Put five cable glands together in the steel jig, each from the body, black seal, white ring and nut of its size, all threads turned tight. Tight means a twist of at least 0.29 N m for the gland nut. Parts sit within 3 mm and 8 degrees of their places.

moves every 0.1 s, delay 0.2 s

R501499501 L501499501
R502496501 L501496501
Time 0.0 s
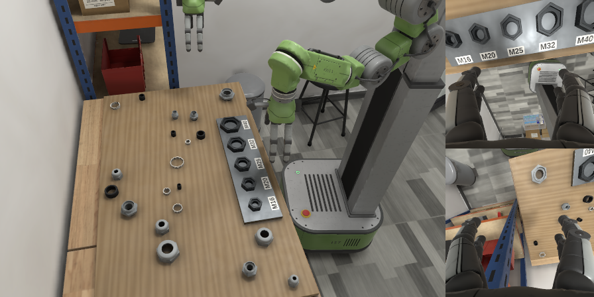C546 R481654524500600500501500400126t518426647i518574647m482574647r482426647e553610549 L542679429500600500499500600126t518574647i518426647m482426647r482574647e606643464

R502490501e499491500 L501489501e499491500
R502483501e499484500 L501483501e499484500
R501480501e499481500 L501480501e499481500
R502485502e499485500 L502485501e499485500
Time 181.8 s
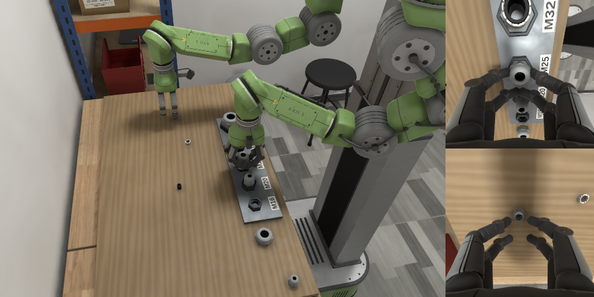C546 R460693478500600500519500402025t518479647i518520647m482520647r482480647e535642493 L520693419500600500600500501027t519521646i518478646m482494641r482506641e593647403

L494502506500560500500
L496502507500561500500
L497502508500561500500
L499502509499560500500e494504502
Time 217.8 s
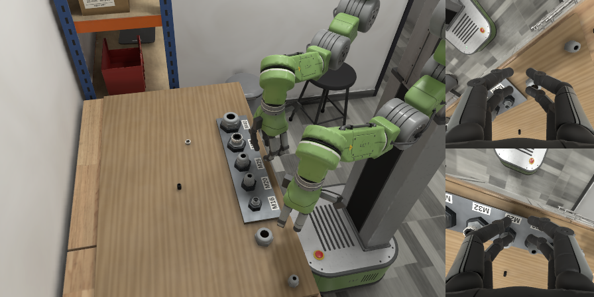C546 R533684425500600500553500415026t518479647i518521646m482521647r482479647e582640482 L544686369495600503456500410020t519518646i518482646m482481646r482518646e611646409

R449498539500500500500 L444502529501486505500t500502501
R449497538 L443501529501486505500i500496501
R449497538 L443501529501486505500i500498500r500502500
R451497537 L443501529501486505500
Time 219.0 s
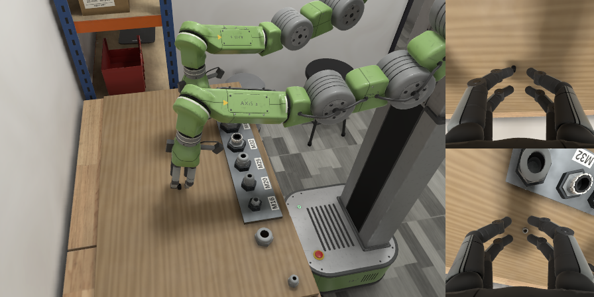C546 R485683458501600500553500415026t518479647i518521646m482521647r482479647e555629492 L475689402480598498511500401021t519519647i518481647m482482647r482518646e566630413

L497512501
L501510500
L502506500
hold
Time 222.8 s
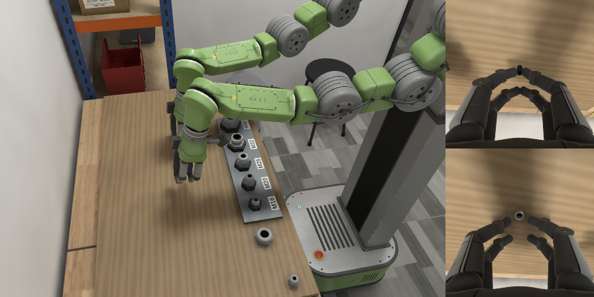C546 R473697448485599494533500406026t518479647i518521646m482521647r482479647e551632488 L482686400477597493528500404005t519510646i518489646m482495644r482507644e571631415

L560497479500481499500
L559497480500481499500
Re498499499 L554498482500483499500e540503501
L545499485500486499500
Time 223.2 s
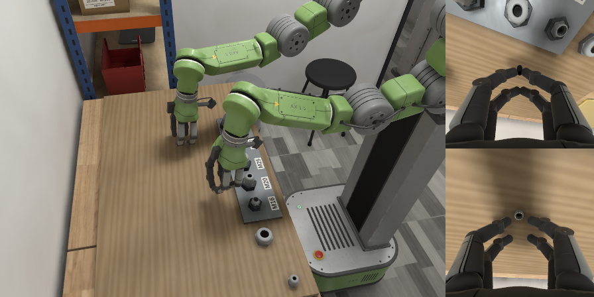C546 R474697447485599494533500406026t518479647i518521646m482521647r482479647e551632488 L506685391480597488551500414005t519510646i518489646m482495644r482507644e591639415

L532501490500490499500
L520504494500493499500
L509505497
L503505499
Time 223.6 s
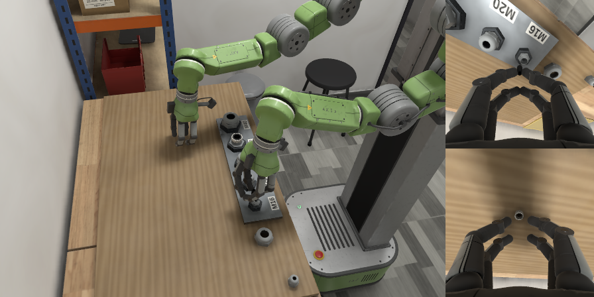C546 R474697448485599494533500406026t518479647i518521646m482521647r482479647e551632488 L523685386482597485566500425005t519510646i518489646m482495644r482507644e606641416

L501503500
hold
hold
hold
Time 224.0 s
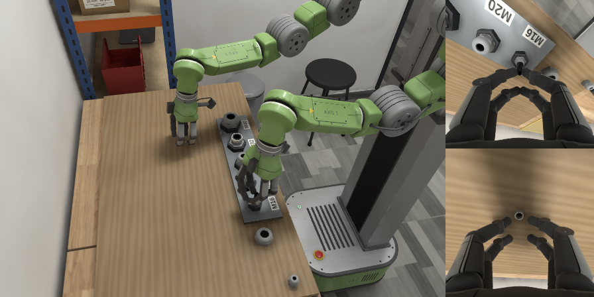C546 R474697447485599494533500406026t518479647i518521646m482521647r482479647e551632488 L524687385483597485567500426005t519510646i518489646m482495644r482507644e607642416

L501500501
L501502501
L500503502500503499500
L500503502500506499500
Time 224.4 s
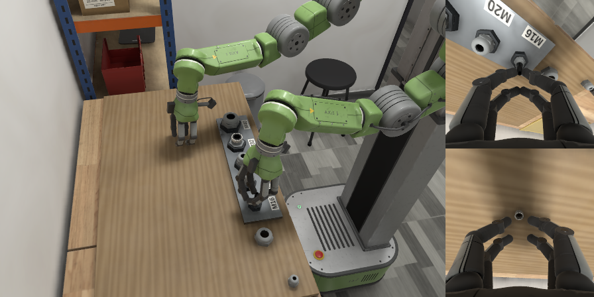C546 R474697448485599494533500406026t518479647i518521646m482521647r482479647e551632488 L524687385483597485567500426005t519510646i518489646m482495644r482507644e607642416

L500502502500512500500
L501502502500517500500
L500502503500519500500
L500502503500519501500
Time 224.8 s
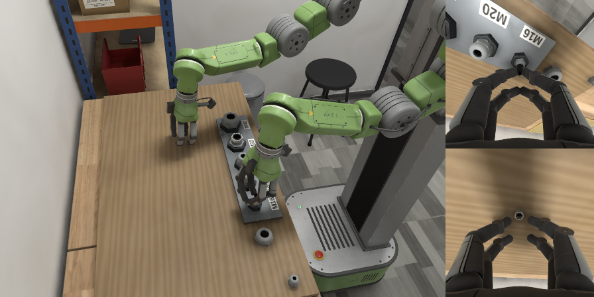C546 R474697448485599494533500406026t518479647i518521646m482521647r482479647e551632488 L524688386482598487558499418005t519510646i518489646m482495644r482507644e607642416

L500502503500519501500
R501500501 L500502503500520500500
R501501501 L500501503500520500500
R501503501 L500502503500520500500
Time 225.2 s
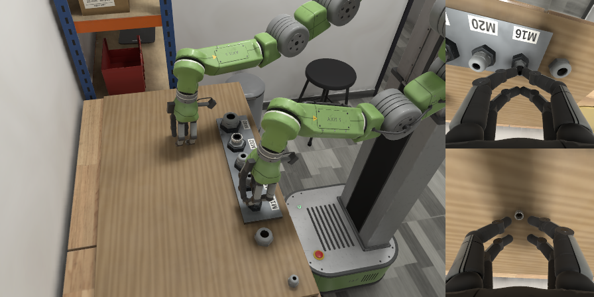C546 R474697448485599494533500406026t518479647i518521646m482521647r482479647e551632488 L523689387479597492533500406005t519510646i518489646m482495644r482507644e608644416

R501505501 L501502503500519500500
R502507501 L501501503500519500500
R502506501 L501501503500519500500
R502504501 L501502503500518500500
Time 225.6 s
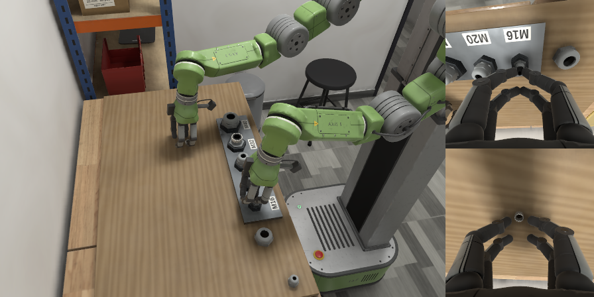C546 R474699447485599494533500406026t518479647i518521646m482521647r482479647e551632488 L523690388478597499505500400005t519510646i518489646m482495644r482507644e608645415

R501501501 L501501503500514500500
L502501502500509500500
L502501502500505500500
L501501501
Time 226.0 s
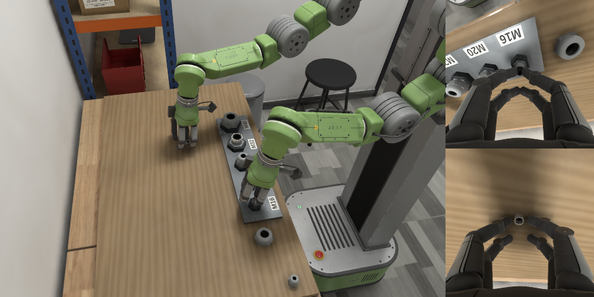C546 R474701448485599494533500406026t518479647i518521646m482521647r482479647e551633488 L523691389478597504482500402005t519510646i518489646m482495644r482507644e607645414

R501499501
hold
Rt500503500i500497500m500497500r500503500 Lt500494498i500509497m500505498r500495498
R501500501t500505500i500492500m500495500r500508500 Lt500498499i500503499m500502499r500498499
Rt500505500i500490500m500495500r500505500 L501500501t500501500i500499500m500499500r500501500
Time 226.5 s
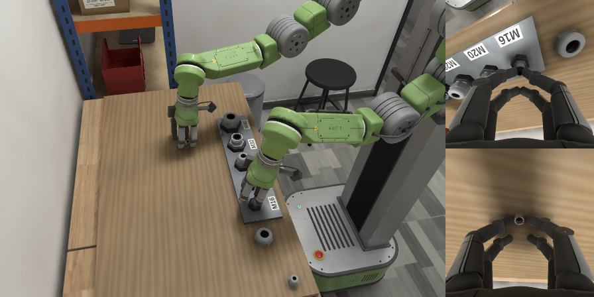C546 R474701448485599494533500406026t518479647i518521646m482521647r482479647e551633488 L523691389478597504478500402005t519510646i518489646m482495644r482507644e607645414

R501500501t500505500i500495500m500495500r500505500 Lt500501500i500499500m500499500r500501500
R501500501t500505500i500496500m500495500r500505500 L501499501t500502500i500498500m500498500r500502500
Rt500502499i500498499m500499499r500501499 Lt500502500i500498500m500498500r500502500
Rt500505498i500493497m500495498r500505498 L501498501t500503500i500497500m500497500r500503500
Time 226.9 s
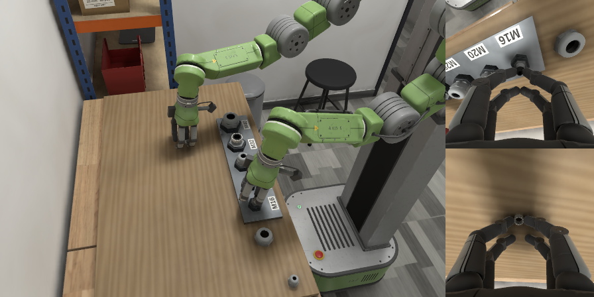C546 R474701448485599494533500406014t518484647i518514647m482516647r482485647e551633488 L523691389478598504479500402008t519511646i518487646m482494644r482508645e607645414

Rt500506497i500489496m500493497r500506497 L501494500t500503500m500497500
Ri500490497 L501490500500499500500i500499500m500497500r500502500
Rt500507498r500504499 L502489498500497500500i500499500m500495501r500503501
R501499501 L503491496500492499500t500503501i500497501m500493502r500506502
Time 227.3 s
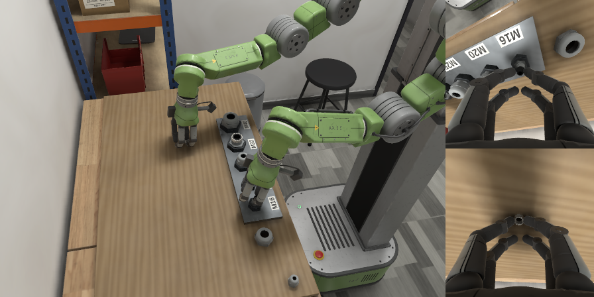C546 R474701448485599495533500406012t518485647i518513646m482511645r482490645e551633488 L523690389478597504479500402014t519515646i518485646m482491644r482511644e607645414

R501496501 L504494489500484499500t500508500i500492500m500488502r500511502
R501491501 L505498483500476498500
R501480500 L507499478500469498500i500495500m500493501
R502473500 L508499475500464497500r500503500
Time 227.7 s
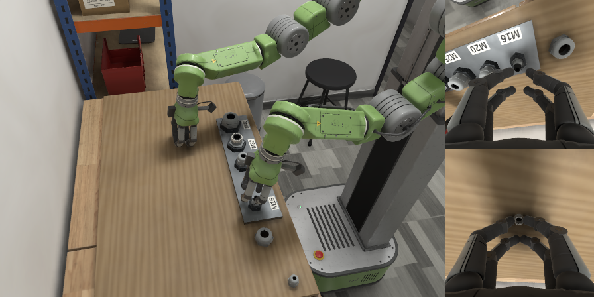C546 R474700448485599495533500406012t518485647i518513647m482508644r482493644e551633488 L524686387479598502491500400021t519518647i518482647m482484646r482517646e607643414

R505474495 L511499473500462497500
R511481489501499500500 L511499473500461497500m500499500
R520488477501497500500 L512500473501461498500
R528493466500495500500 L512500473502461498500
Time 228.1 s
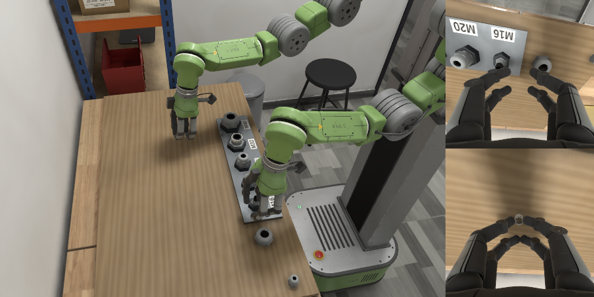C546 R474691447485599494533500406012t518485647i518513647m482508644r482493644e552632488 L527686376484598493539500408030t519523646i518477646m482477647r482523647e606641412

R535495457500494500500 L513499473502461498500
R540495451500494500500 L514499474502461498500
R542494449500494500500 L514499475502461499500
R542495450500494499500 L514500476502461499500
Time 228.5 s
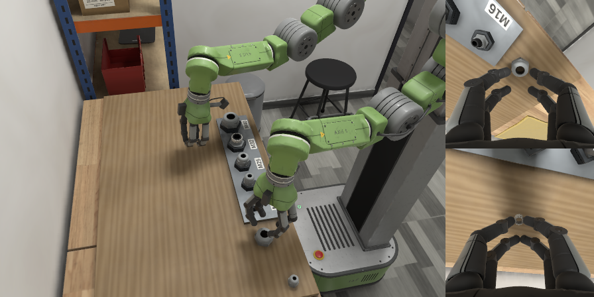C546 R485688434485599494539500408012t518485647i518513647m482508644r482493644e557633482 L532687364493599489582500443031t519523646i518477647m482477647r482523647e604637408

R541494450499494499500 L514499476502461499500e493494486
R541494450499494500500 L514499477503461500500
R541494450500494500500e514485473 L515500478503461500500e497497491
R540494451500494500500e507487482 L515499479502460501500e498490486
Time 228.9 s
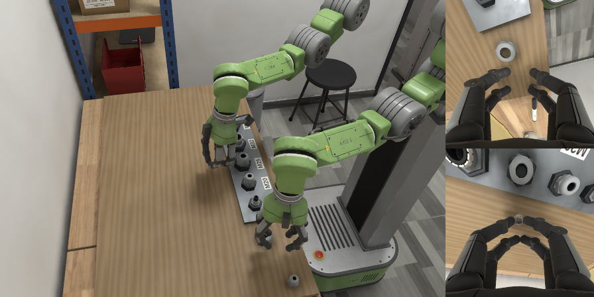C546 R502686412486599493547500412012t518485647i518513647m482508644r482493644e565632472 L538687354500600491600500496031t519523646i518477647m482477647r482523647e601633403

R535495459499495500500 L515499480502460501500
R528497467499496500500e508483479 L515499481502461502500e499493492
R518498479500497500500e503486489 L514499482502462502500e501493487
R510501490e502490492 L512500483502464502500e500496492
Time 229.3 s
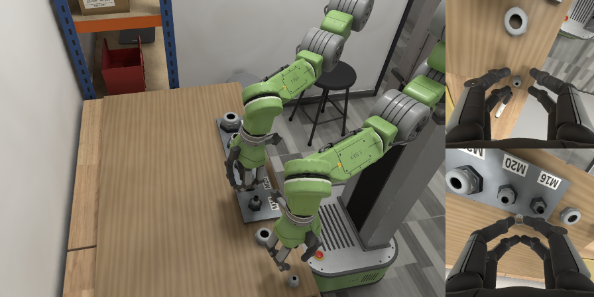C546 R518684392486599492554501416012t518485647i518513647m482508644r482493644e571628461 L544687344503600496586499551031t519523646i518477647m482477647r482523647e601630398

R505505498e500497496 L510504487501470501500e501496490
R501503501e498498499 L508506490500477501500
R500503502e499501499 L506511495500486501500
R500500502499500500500e499499499 L503513498500493501500
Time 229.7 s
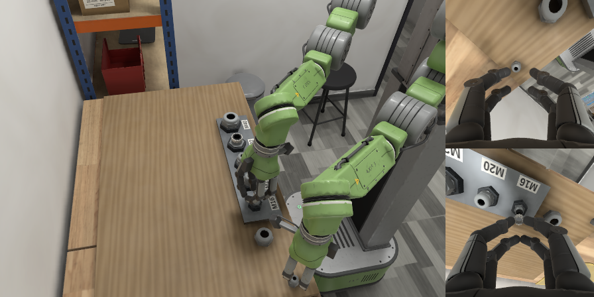C546 R524685386487599492556501417012t518485647i518513647m482508644r482493644e572623457 L549688337501600500551499586031t519523646i518477647m482477647r482523647e602628393

L501510500
L501505501
hold
hold
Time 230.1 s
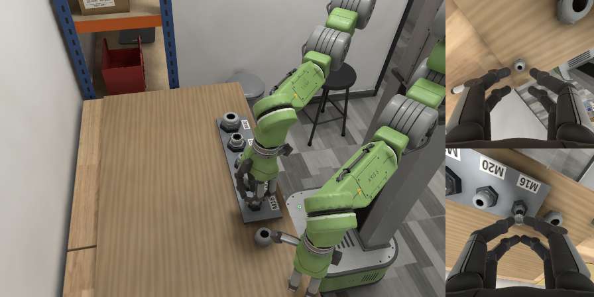C546 R523686386487599491556500417012t518485647i518513647m482508644r482493644e572624457 L550693335501600501538499592031t519523646i518477647m482477647r482523647e602629392

hold
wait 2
L500500502500499500500
hold
L500499502
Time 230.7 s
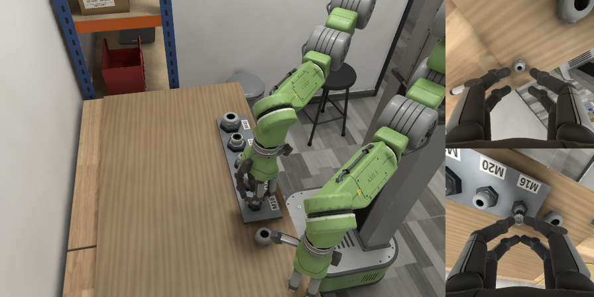C546 R523686386487599491556500417012t518485647i518513647m482508644r482493644e572624457 L550694335501600500538499592031t519523646i518477647m482477647r482523647e602629393

R501499503
hold
hold
R502500502 L501501501
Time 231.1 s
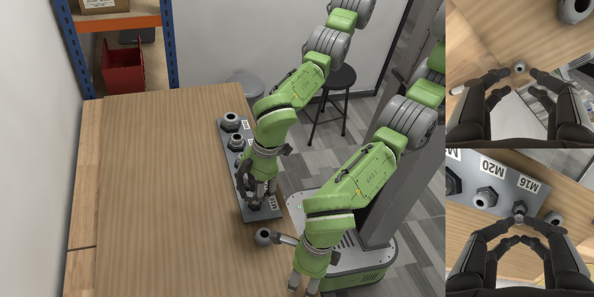C546 R523686386487599491556500417012t518485647i518513647m482508644r482493644e572624458 L550694335501600501538499593031t519523646i518477647m482477647r482523647e602629393

R503502502 L501504501
R503504502 L501507501500501501500
R502506501 L501509501
R501507501 L501510501
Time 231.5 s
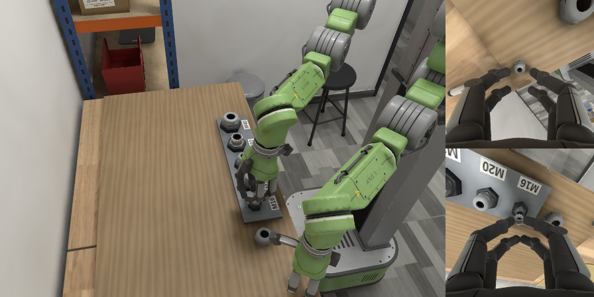C546 R524687386487599491556500417012t518485647i518513647m482508644r482493644e573625458 L550695335500600501538499593031t519523646i518477647m482477647r482523647e602630393

R501507501499500500500 L501510501499500500500
R501506502 L501508501
R501505502 L501506502
hold
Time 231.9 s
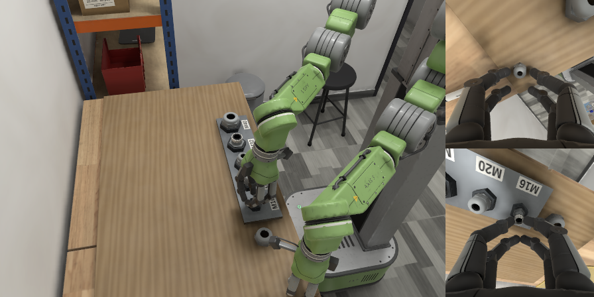C546 R524690386487599491556500417012t518485647i518513647m482508644r482493644e573625458 L550700335500600500538500592031t519523646i518477647m482477647r482523647e602632393

R501501502
hold
hold
R501500502t500503499i500495499 L500500501t500495500i500505500m500506500r500495500
Rt500499500i500499500m500499500r500501500 Lt500490500i500511500m500511500r500489500
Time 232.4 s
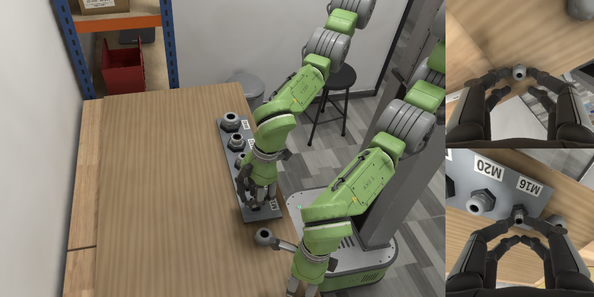C546 R524690386487599491556500417012t518485647i518513647m482508644r482493644e572626458 L550701336500600500538500592031t519523646i518477647m482477647r482523647e602633393

R501499502i500501500m500501500r500499500 L500500501t500489500i500511500m500512500r500488500
Rt500498500i500502500m500502500r500498500 Lt500498500i500504499m500504499r500496499
R501498502t500498500i500502500m500503500r500497500 Lt500497498i500508496m500505497r500495497
R501497501t500497500i500503500m500504500r500496500 Lt500493496i500513494m500508495r500492495
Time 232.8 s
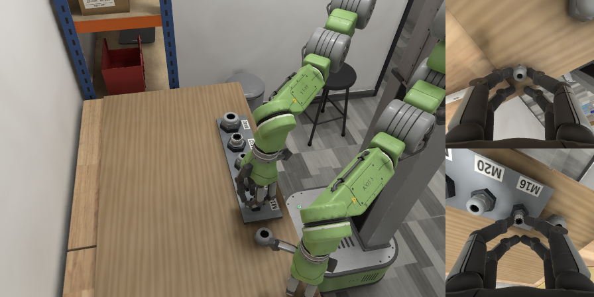C546 R524690386487599491556500417015t518484647i518515647m482508644r482493644e572626458 L550701335500600500538500592018t519517647i518483648m482486647r482514647e602633393

R501493501i500505499m500507501r500492501 Li500512495
R501490502m500507502r500492502 Lt500490497i500513496m500507498r500493498
R502490505i500502500m500506502r500493502
R504491511t500498499i500502500m500505501r500495501 L501498501
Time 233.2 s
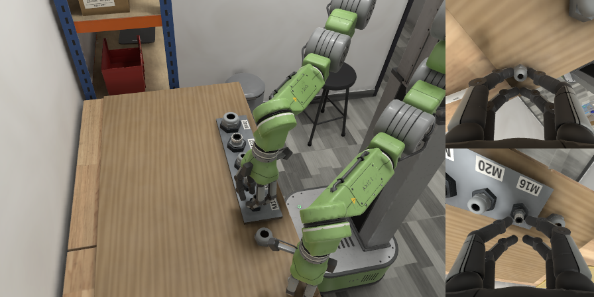C546 R524689386487599491556500417021t518481647i518518647m482513645r482487645e573626458 L550701335500600500538500592017t519517646i518484646m482493642r482507642e602633393

R507493523501500499500t500493500i500507500m500509501r500491501 L501496501
R510493536t500488500i500512500m500514501r500486501 L501491501
R514493549502500498500t500484500i500516500m500518500r500483500 L501481503500499500500
R517492558502500497500t500485500i500515500m500517500r500484500 L500473506500498500500
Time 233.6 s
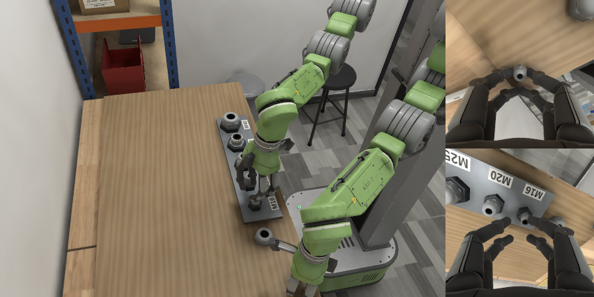C546 R525686392487599491556500417030t518477647i518523647m482522646r482478647e574630462 L550701335500600500539500592017t519517646i518484647m482494643r482507643e602632393

R518490562502500497500m500511500 L497473514500495500500
R518491563502500497500r500494500 L494478524500491500500
R518491564503500497500e509508522 L489485538500486500500e502500518
R518491564503500497500e506506517 L485490549500481500500e503510522
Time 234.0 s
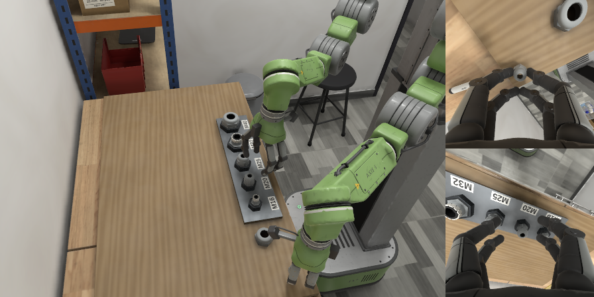C546 R531682415490599492556499417062t518460647i518539647m482539647r482461647e581641478 L549691339500600500534500594017t519517646i518483647m482494643r482507643e603629394

R518491563502500497500i500501500 L482493557501478500500e502515524
R518493563502500498500 L481493561501476500500
R518492564503500497500e515497523 L480493563501475500500e500510521
R518492564503500497500 L481494561500476500500
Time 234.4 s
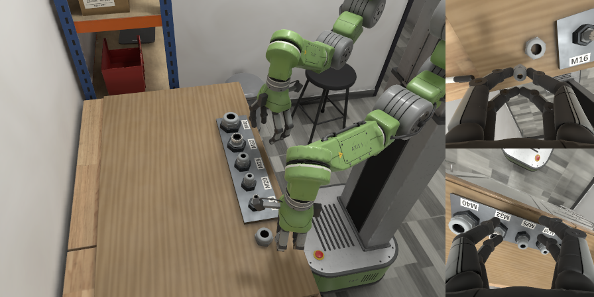C546 R538678441494600494556499417064t518460647i518540647m482540647r482460647e588648494 L542687359500600500507500600017t519517646i518483647m482494643r482507643e604631403

R518491563503500497500 L482495555501479500500
R518491561503500497500 L485495546501482500500e495504512
R515493553503500497500 L490499532501487500500
R512495542 L494502519501492500500
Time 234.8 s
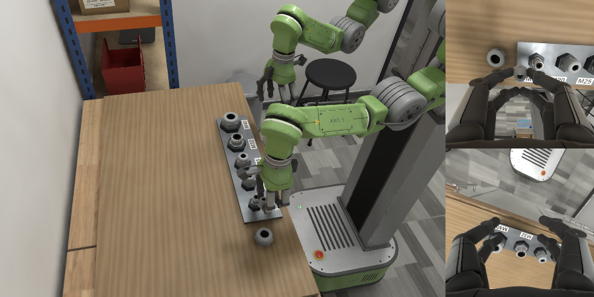C546 R545675467497600497556499417065t518460647i518540647m482540647r482460647e601644511 L534685383500600500475500597017t519517646i518484647m482494643r482507643e605632412

R508499527 L497504509501496500500
R505503515502500499500 L499504503
R502505507 L501503500
R501505503
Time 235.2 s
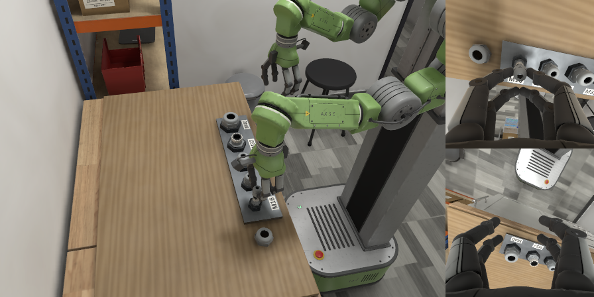C546 R549673483499600499556499417065t518460647i518540647m482540647r482460647e611640520 L531686390500600500465500594017t519517646i518484647m482494643r482507643e603634414

L501500500
R501501500
hold
hold
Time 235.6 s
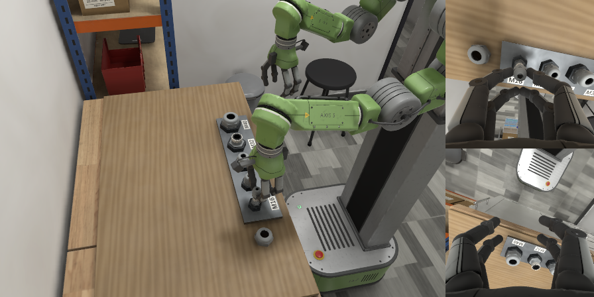C546 R549675484500600500556500417065t518460647i518540647m482540647r482460647e611640520 L531686390500600500465500594017t519517646i518484647m482494643r482507643e603635414

hold
hold
hold
R501500499 L501500499
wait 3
L501501501
